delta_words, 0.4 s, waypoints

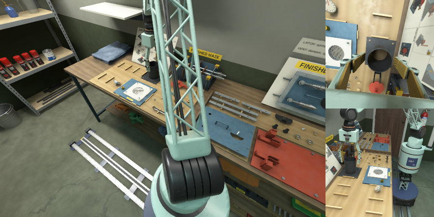R -76 564 964, 0 100 -1, 56 0 83, 115. Base. Camera 678, 0 74 67, 100 0 0

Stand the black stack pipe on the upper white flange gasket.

R down 34 tipaway 0 B500500500
